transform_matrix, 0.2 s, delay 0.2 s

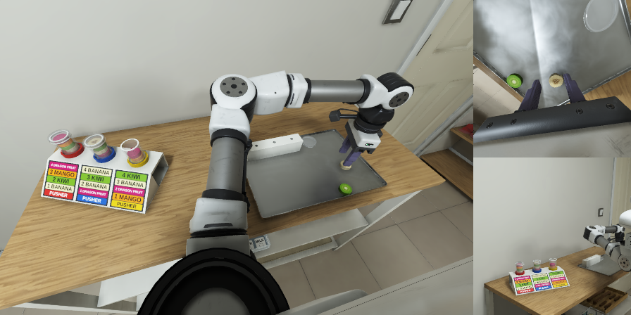R 535 -461 60, 0 1 -100, 91 -40 0, 46. Base. Head -15 49. Camera 245 -21 505, 63 -17 -75, -26 -97 0
matrix: 0.404 0.915 0.005 0.535 0.915 -0.404 0.006 -0.461 0.007 0.002 -1.000 0.060; gripper: 0.046
base: 0.000 0.000 0.000
head: -0.265 0.853

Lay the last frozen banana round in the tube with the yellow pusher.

matrix: 0.405 0.914 0.007 0.531 0.914 -0.405 -0.001 -0.480 0.002 0.007 -1.000 0.041
